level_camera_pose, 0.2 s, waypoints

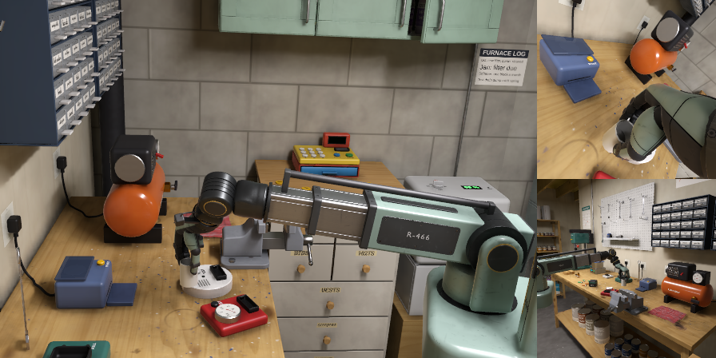R -150 626 1178, 0 100 0, -51 0 86, 33, tips 15 19 125, 24 67 126, 6 67 125, -10 41 59. Camera 738, 2 33 94, 100 -5 0
R462657545500600500449500586033t500500500i500500500m500500500r500500500

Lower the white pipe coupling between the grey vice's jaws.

R477642567500600500461500592019t501523495i499488497m499489496r500502497
